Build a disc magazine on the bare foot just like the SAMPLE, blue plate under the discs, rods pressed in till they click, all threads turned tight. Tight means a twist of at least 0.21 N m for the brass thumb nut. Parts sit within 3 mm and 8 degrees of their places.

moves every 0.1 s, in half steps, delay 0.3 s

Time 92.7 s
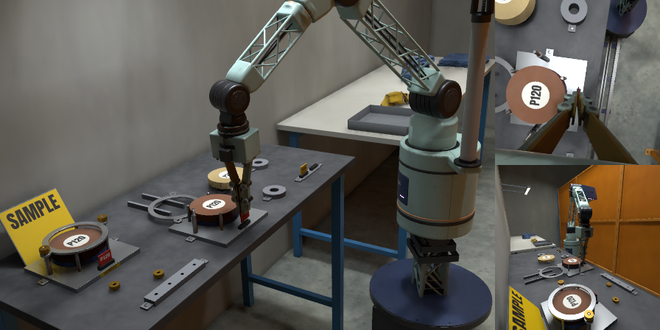C522 R487679607505600508584500445002e565531657

R500504500
R500510498
R499510496
R499504494
R500504492
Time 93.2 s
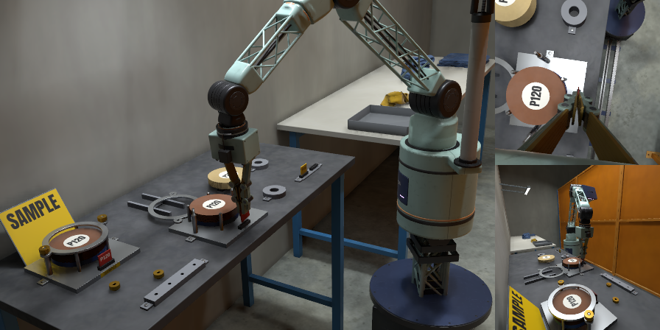C522 R487679608506599509584500445002e564531657

R500504490
R498504489
R498506491
R497504495
R497502497
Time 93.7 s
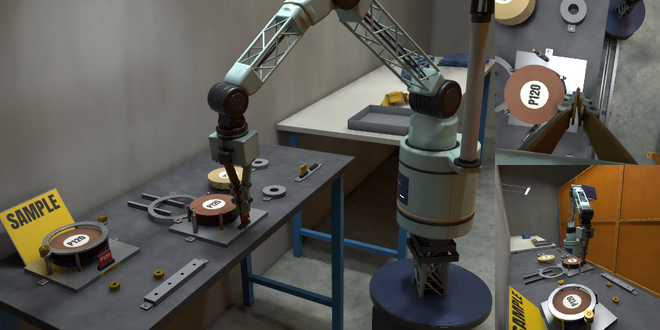C522 R487679606506599509584500445002e564532656

R497502497
hold
hold
hold
hold
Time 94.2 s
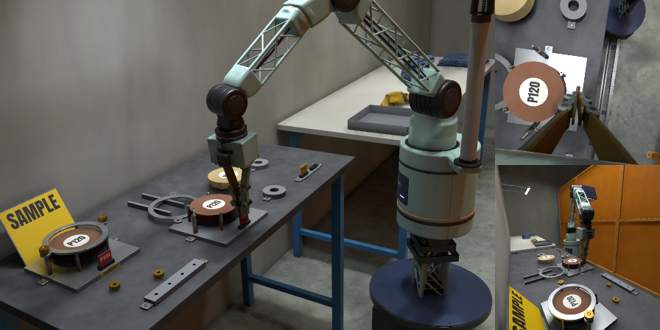C522 R486680605506599509584500445002e563534655

R498500500498500502500
R500502500493500505500
R501502504490500506500
R503504505488500508500
R503506505488500506500
R501506504493500505500
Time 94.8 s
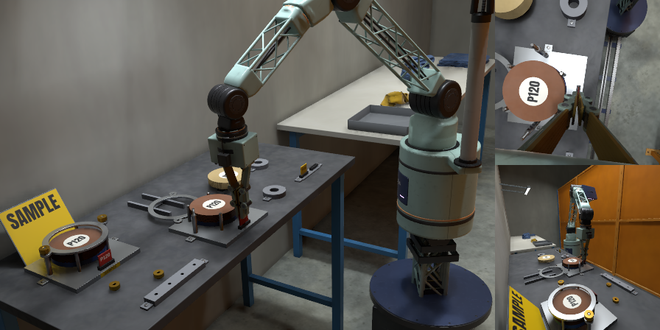C522 R486681605504600506584500445002e564533656

R501506504
R502508502
R502508502
hold
hold
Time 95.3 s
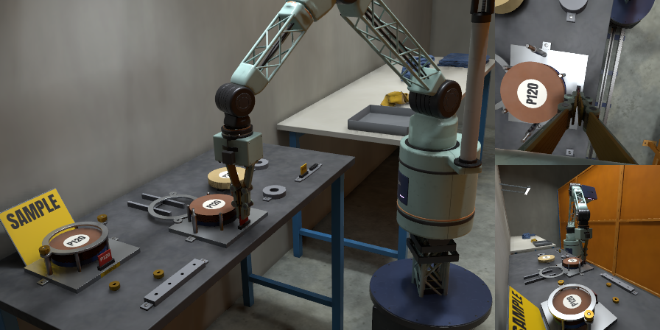C522 R487682606500600500584500445002e566528659

R502504502502500498513
hold
hold
hold
R500500500
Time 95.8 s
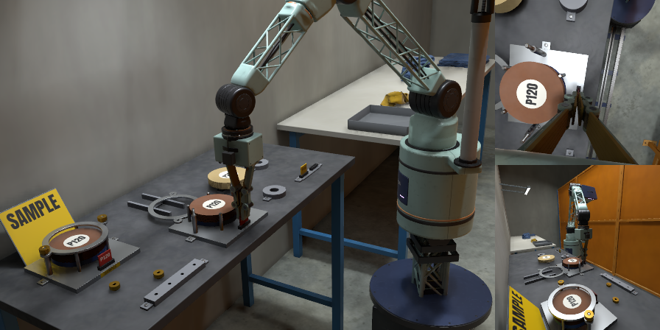C522 R487683606500600500584500445002e566528659

hold
R500488500
R500468500
R500442500
R498426500
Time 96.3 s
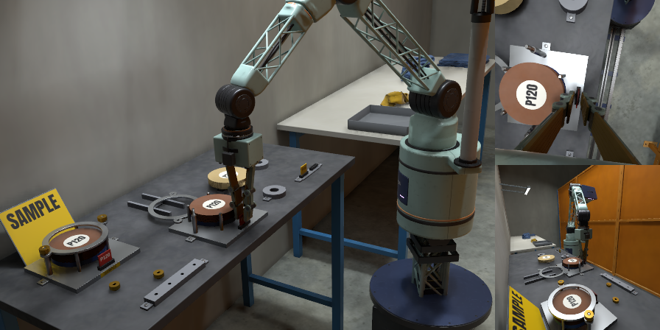C522 R487683606500600500584500445019e566529659

R500428500
R500446500
R500468500
hold
hold
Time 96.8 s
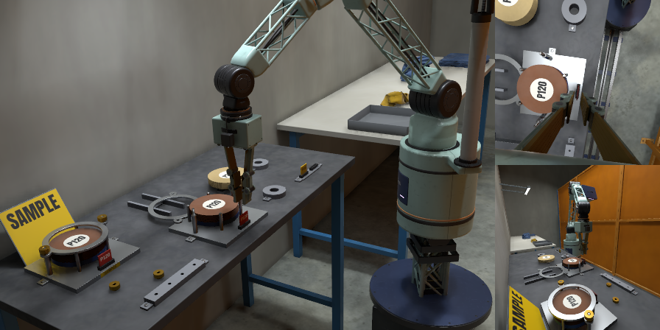C522 R487668606500600500584500445019e570523662

hold
hold
B500501500
B503505497
R500500498 B508511492
B514520486
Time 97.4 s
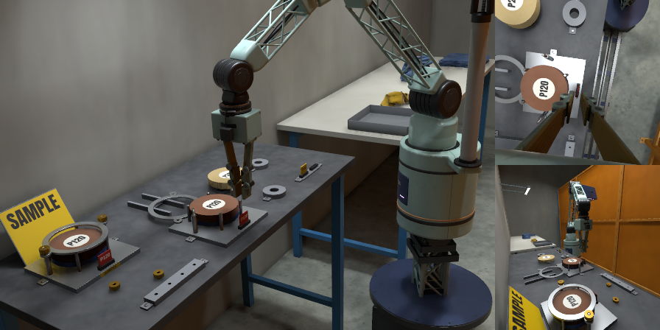C522 R487665606500600500584500445019e571521663

B519529480
B524537475
B528544470
B531551466
R500500500500500500500 B533557463
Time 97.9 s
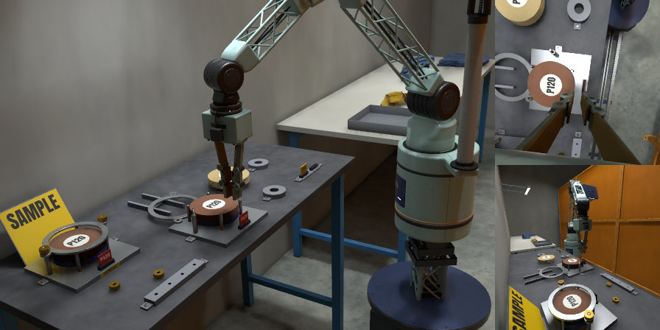C522 R478665605500600500582500442019e565521659

B534561461
R500500500 B533564459
B531565459
B529565459
B526564461
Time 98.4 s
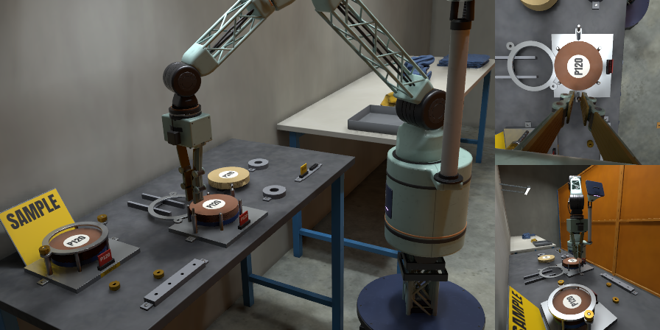C522 R449665604500600500574500433019e541521647

B523561463
B519556466
B516550469
B513543474
B509535480
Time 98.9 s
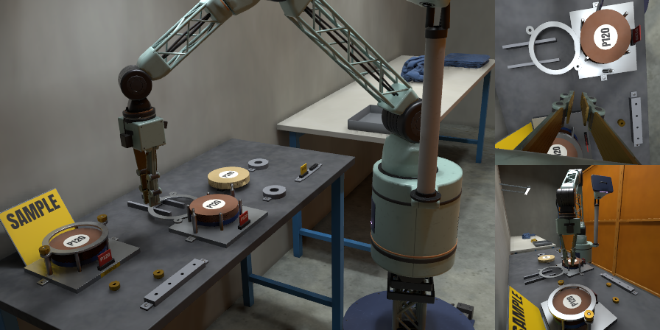C522 R418665603500600500564499423019e516521633

B506525485
B504515491
hold
hold
hold
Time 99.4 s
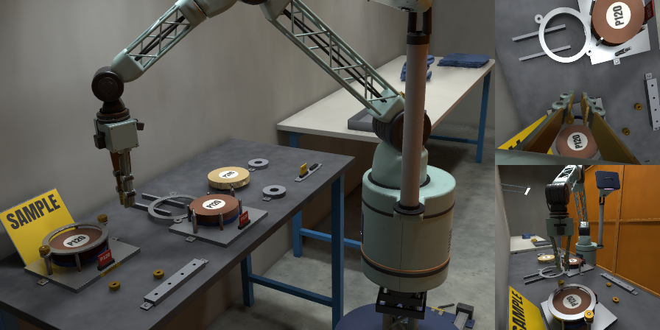C522 R403665604501600500557499418019e501521625

hold
hold
R502494502500506500509
R507490506500514500500
R515492514500526500500
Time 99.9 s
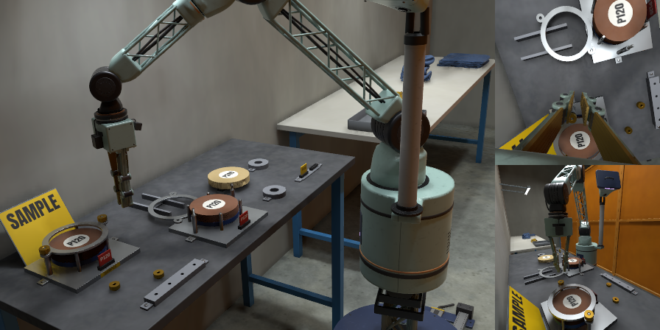C522 R401665604500600500556500417019e501521625

R522500521500534500500
R527506526500538500500
R530510529500538500500
R532514532500538500500
R534518532500540500500
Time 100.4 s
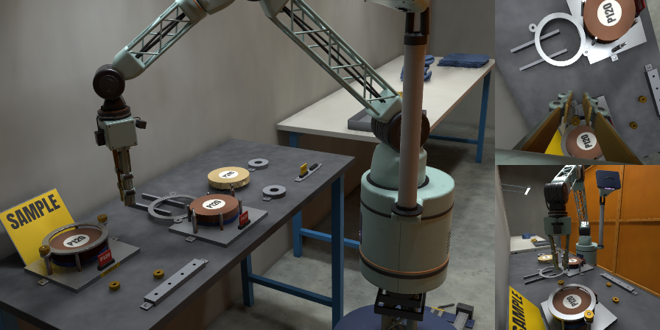C522 R403664607500600500542500409028e503519626

R534516532502540500500
R534516532502538500500
R534518532500538498500
R532518532500538498500
R530518531500538500500
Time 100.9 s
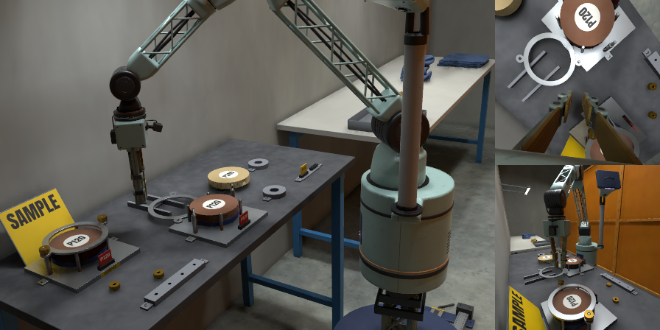C522 R412668615499600500508500400028e507514630

R528518529502538500500
R523520524500536500500
R517522516500530498500
R510524510500518498500
R503522503502508500500
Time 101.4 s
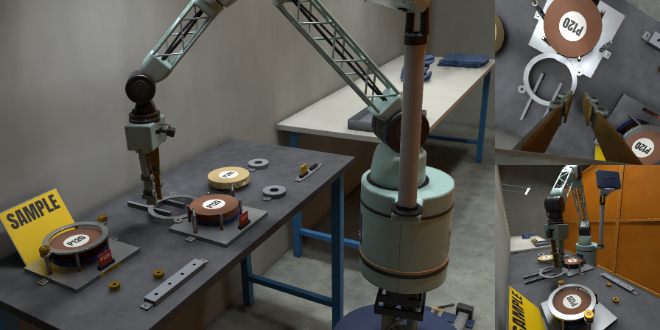C522 R420673623498600500474500404028e510511634

R502514500502504500500
hold
R500500500
hold
hold
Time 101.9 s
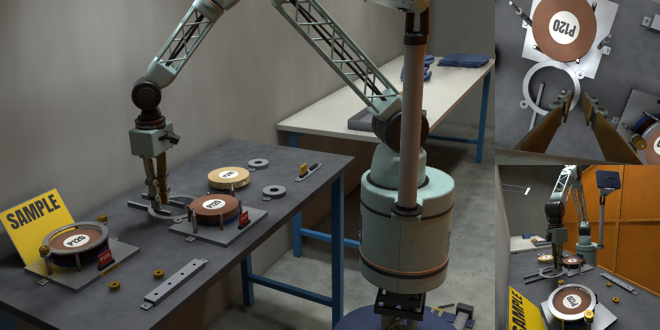C522 R422678625499600501459500409028e509512635

hold
hold
R502500502
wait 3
R500514500
R500530500
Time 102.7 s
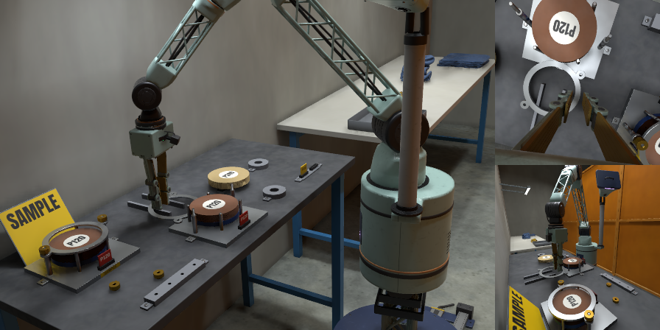C522 R422678625499600501459500409028e509512635

R498544500498498500500
R498546500
R500540500
R500528500
R500512500
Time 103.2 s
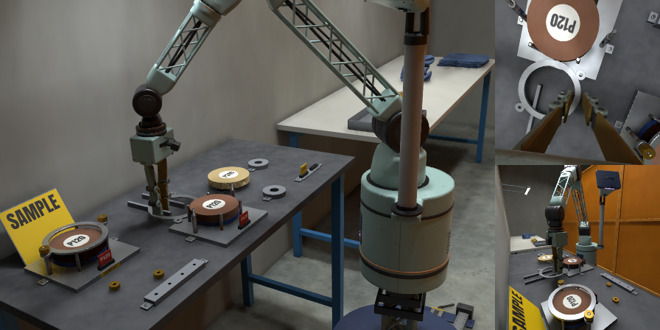C522 R422684625499600501459500409028e506515635

hold
R500500500
hold
R500500500500500500472
hold
hold
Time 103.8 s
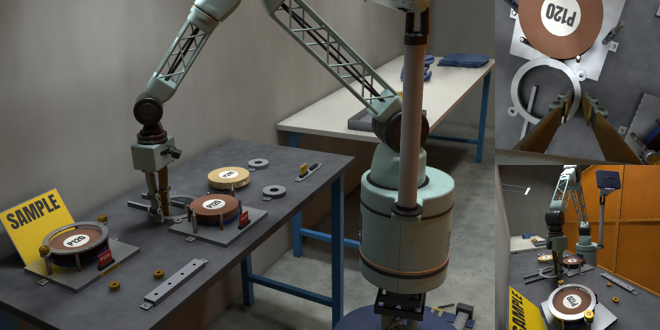C522 R422689625499600500459500409028e503518634

hold
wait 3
R498498502
R495496503
R493490505
R492484507
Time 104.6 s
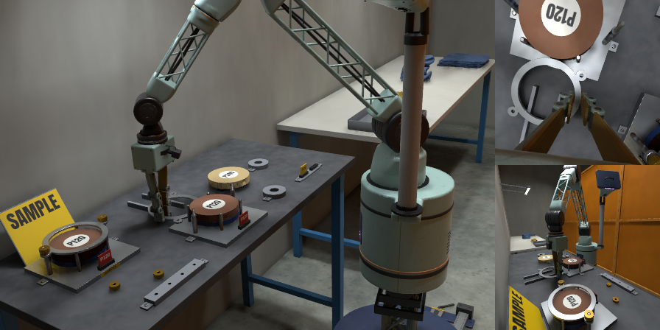C522 R422689625499600500459500409018e503518634

R495470505
R498452502
R500426500502502498500
R502410498502504498500
R512426494500516498500
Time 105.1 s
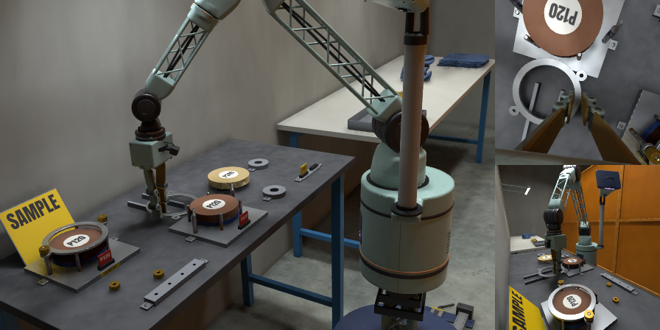C522 R421686626499600500459499409018e504517635

R523452489500530498500
R535476483500536498500
R542480479500538498500
R546484476500538498500
R548486476498536498500
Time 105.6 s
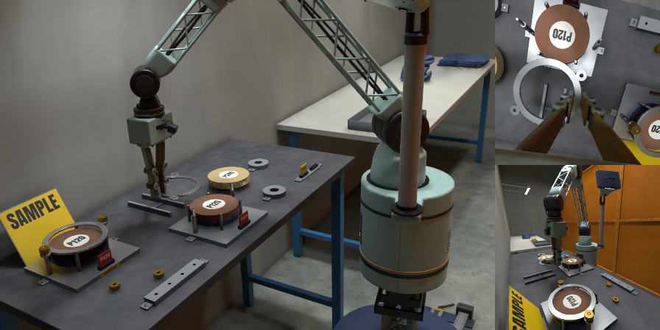C522 R422669626499600500452499412018e514508636

R550488476498536498500
R551488474498536498500
R549490474499538496500
R548492476501536496500
R539498480499532496500
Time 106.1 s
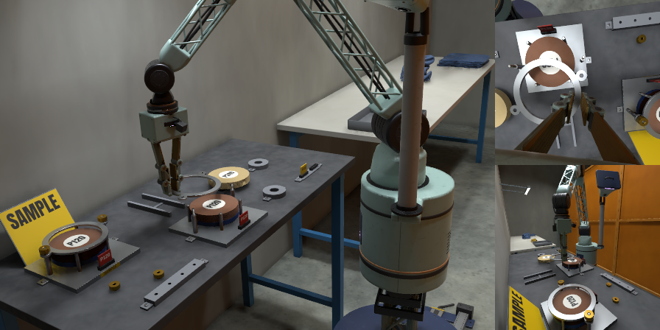C522 R434665619498600500423499436018e523502633

R530506484499526496500
R514518493
R505524497500504498500
R500518500
hold
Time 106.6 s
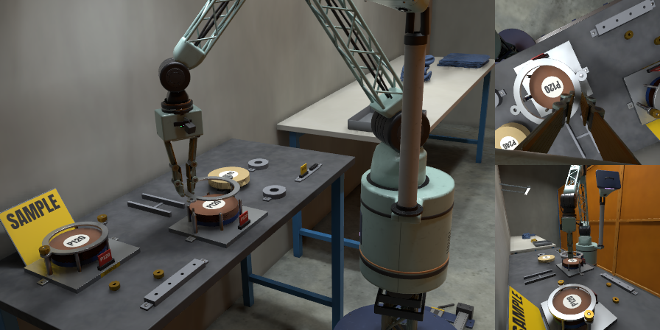C522 R445664614499600500408499462018e530498631

hold
hold
R500506500501500494500
R498512500502500490500
R498518500
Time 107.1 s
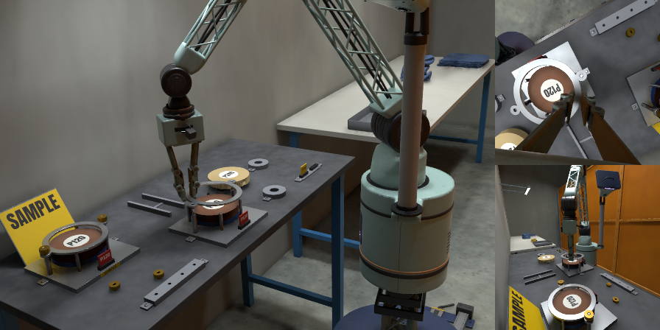C522 R446667613500600500407500464018e528499630

R500516500
hold
hold
R500502498
hold
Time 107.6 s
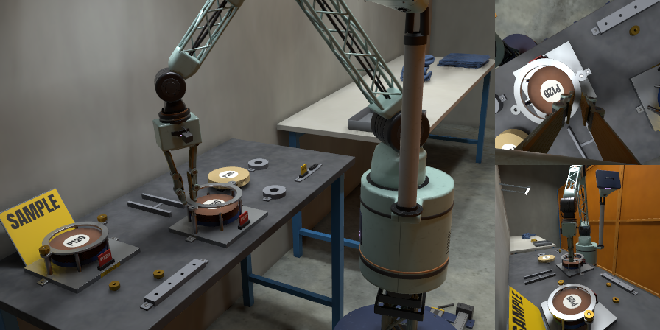C522 R446670613504600501407504464018e524502629

R500502498
R500510498
R500520498
R500524498
R500518498
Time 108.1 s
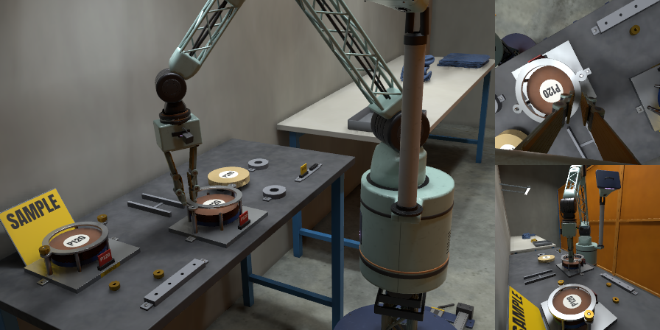C522 R446671613504600500407504464018e524502630

hold
hold
hold
R500502498498500500530
hold
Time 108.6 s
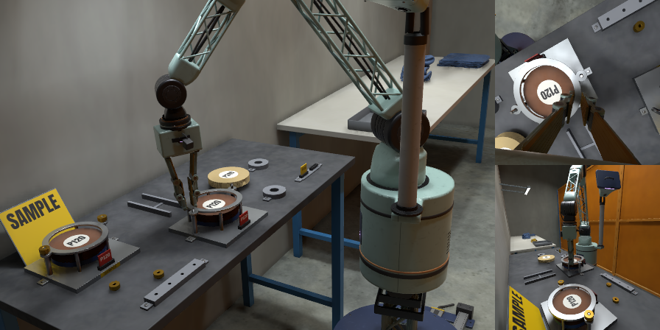C522 R446675613504600502407504464018e521504628

hold
hold
hold
hold
R500496500
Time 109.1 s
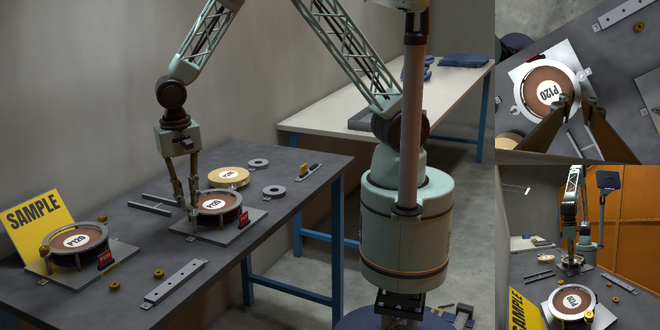C522 R446675613504600501407504464030e521504629

R500480500500498500500
R498464498500494502500
R490454481500482502500
R480460463498470500500
R468476442498464500500
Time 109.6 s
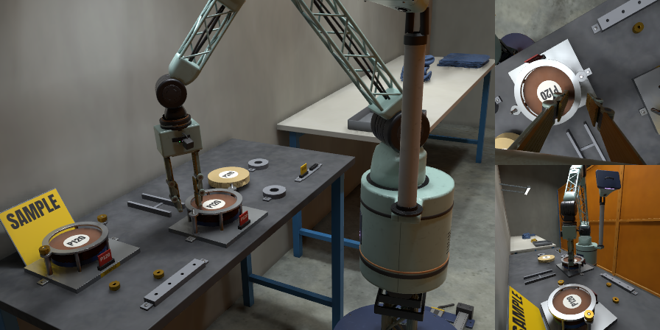C522 R446674613504600501407504463048e522503629

R462490430500462500500
R457500419500462500500
R454506414498462500500
R454510414498462502500
R452512411495462503500
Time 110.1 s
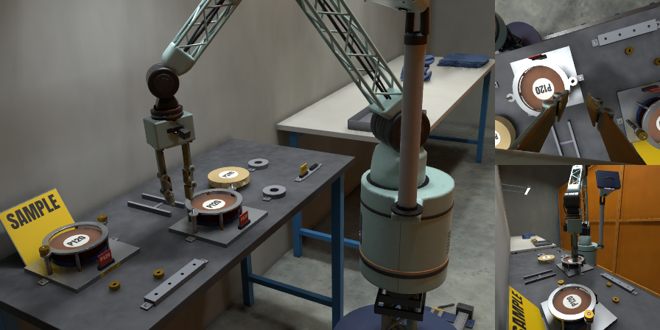C522 R440665603503600501419503442048e524503624

R453510410495462503500
R452510411495462503500
R453510410497462503500
R452512411497462503500
R452510411495462503500
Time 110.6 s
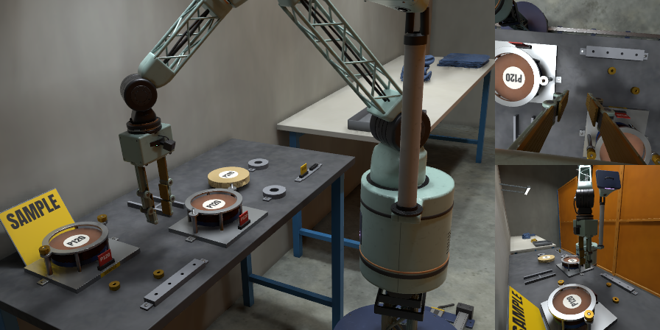C522 R428667581503600501443503418048e515512612

R452512413495462503500
R454512414495462503500
R454514414497462503500
R456520421497462505500
R461528428497464505500
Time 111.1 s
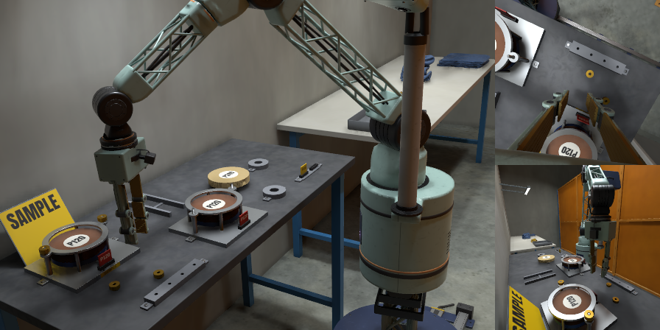C522 R416669558503600501474502403048e506524599

R471536446495466503500
R480540463495472503500
R489538483497482503500
R497530495497492503500
R500518502
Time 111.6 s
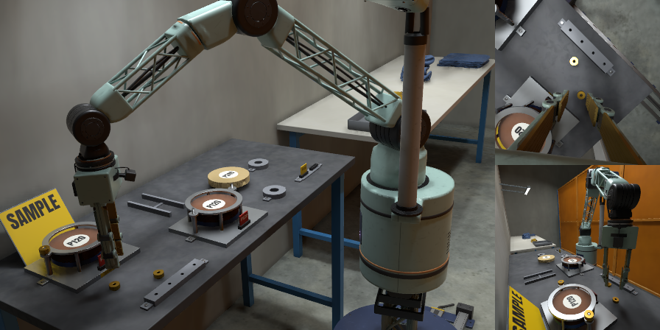C522 R406675539502600501507501400048e498538587

R500506502
hold
hold
R500512500
R498526500
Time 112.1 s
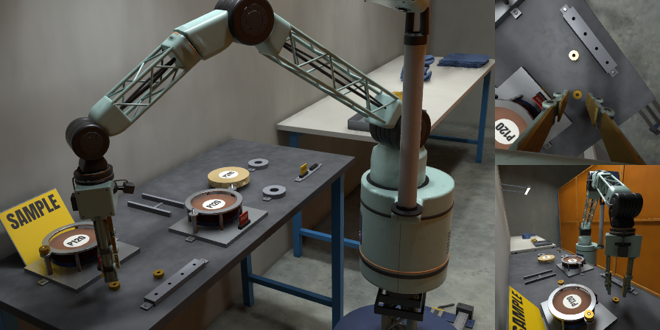C522 R405681537501600500516500401048e496542586

R498540500
R500542500
R502536500
R500526500
R500512500
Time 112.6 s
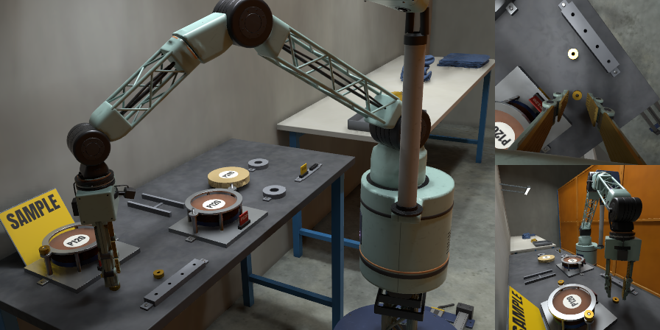C522 R404686536501600500515500401048e495544585

hold
hold
hold
R500500500500498500465
hold
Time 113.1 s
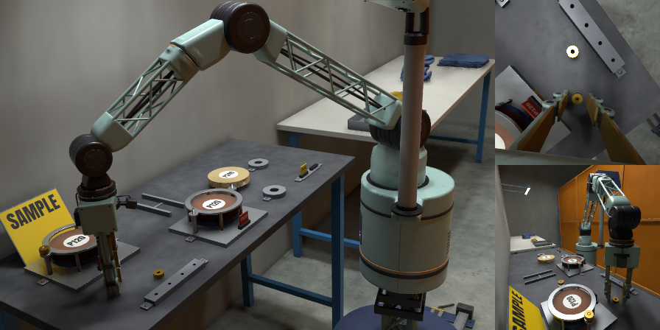C522 R404692537500600500515500401048e493546584

hold
hold
hold
hold
R500496500
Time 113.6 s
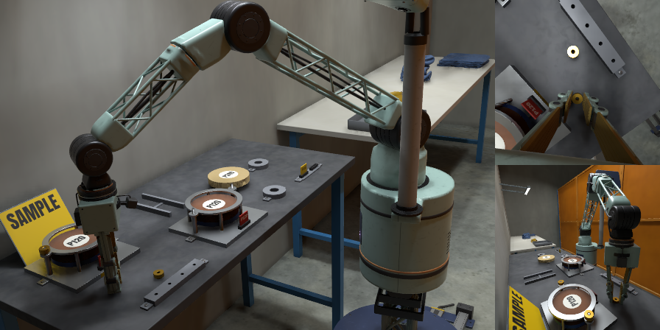C522 R404692537500600500516500401027e493546584

R500478500
R500456502500498500500
R508438512500486500500
R518432522500472500500
R528438539500464500500
R538450551500462498500
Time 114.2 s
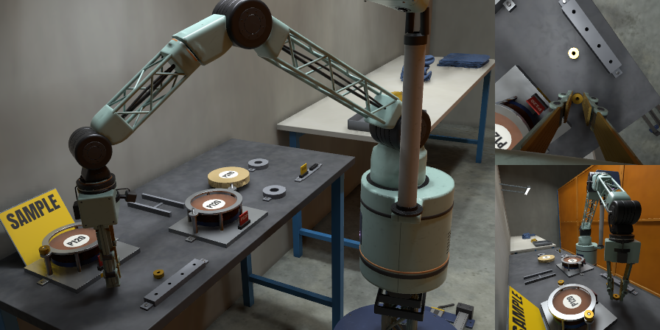C522 R405686537500600500518500402027e495544585

R545464563502460498500
R552470569503460497500
R557474576503460497500
R558480581503462497500
R560480581503462497500
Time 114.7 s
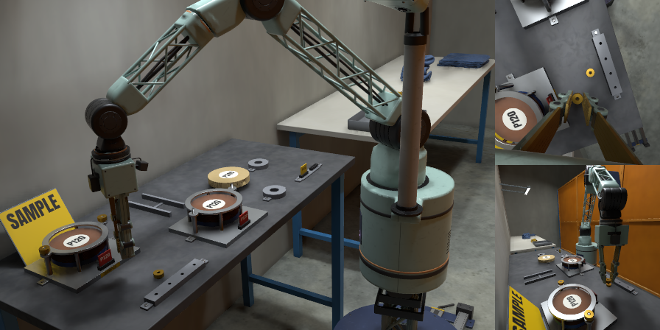C522 R413673549499600499549500413027e504529594

R560480581503460497500
R561482583503460497500
R561482583503460497500
R559482583503462497500
R560484581503462497500
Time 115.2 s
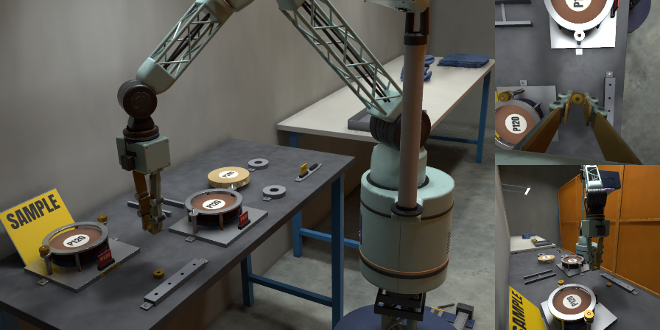C522 R427668567499600499574500433027e516513606

R560484581503462497500
R558486581505462497500
R550492571505464497500
R538502551503470497500
R520516529503482497500
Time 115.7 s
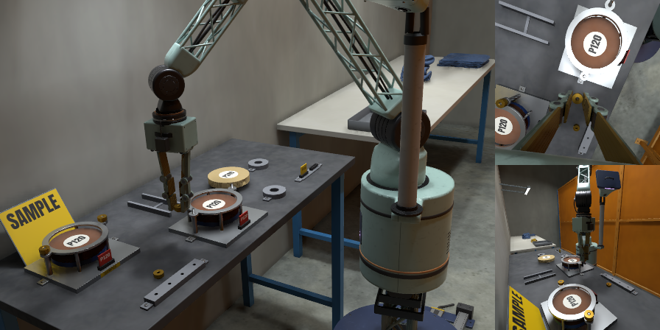C522 R444663590499600498594500466027e528501619

R508524512502492498500
R500520500
hold
R500498500
R500498500500500500500
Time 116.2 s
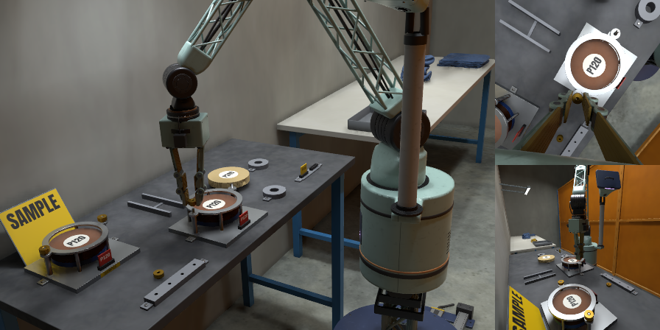C522 R451666600500600499599500484027e532498624

R500500500
R500502500
R500510500
R500520500
R500524500
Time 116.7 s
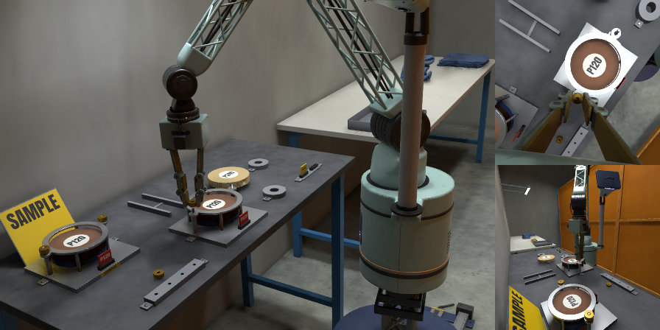C522 R451666600500600500599500484027e531498624

R500522500
R500514500
hold
hold
R500502498500522500500
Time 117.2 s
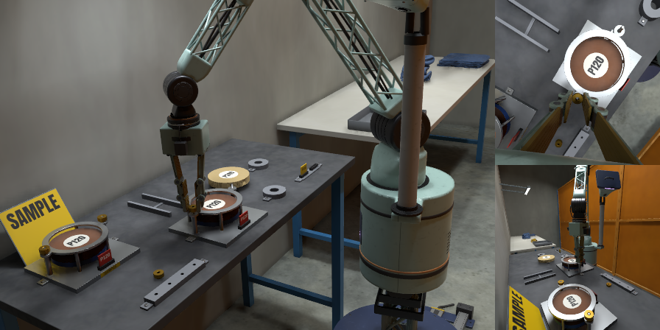C522 R451671600500600500599500484027e529500623

R500502498500548500500
R500502498500570500500
R500502498500580500500
R500502498500586500500
R500502498500586500500
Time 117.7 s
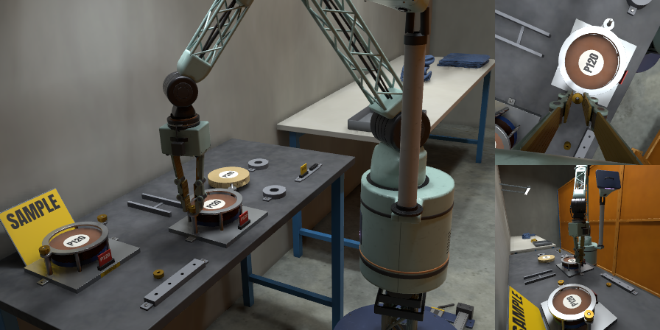C522 R451671600500600500593500463027e528500623

R500502498500586500500
R500502498498588500500
R500502498500588500500
R500502498500588500500
R500502498500586500500
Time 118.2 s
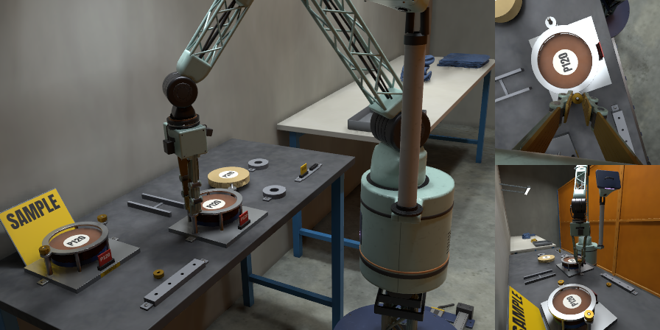C522 R451671600500600500542500409027e528500623

R500502500498588500500
R500502500498588500500
R500502500500586502500
R500502498500586502500
R500502498500588500500
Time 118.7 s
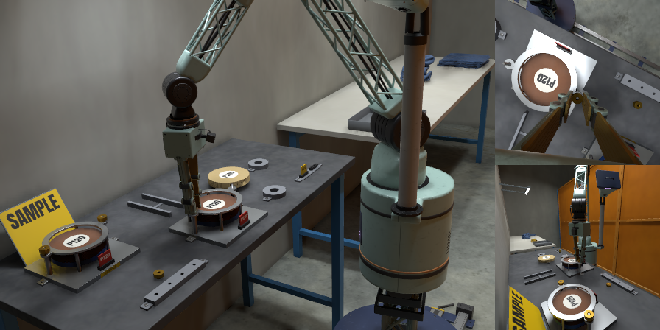C522 R451671600501600500466500406027e528500622

R500502500498588500500
R500502500498586500500
R502502500500586500500
R500502500500586500500
R502502500500588500500
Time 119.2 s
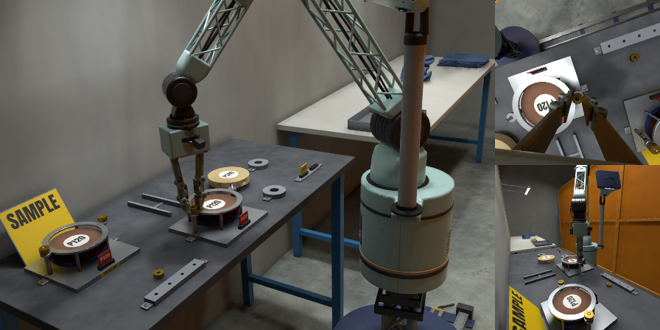C522 R451671600500600500410500456027e528500623

R502502500500588500500
R502502500500586500500
R502502500500586500500
R502502500500586500500
R502502500500580500500
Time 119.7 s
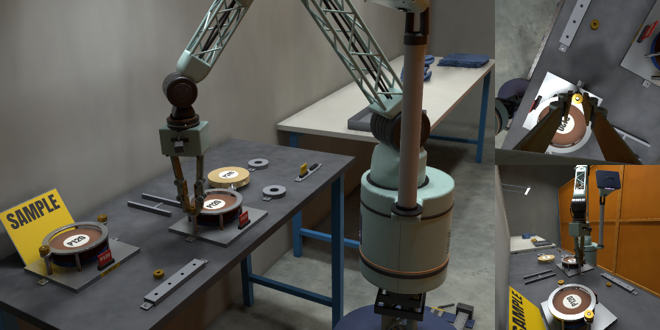C522 R451671600500600500405500532027e528500623

R502500500500568500500
R502500500500546500500
R502500500500520500500
hold
hold
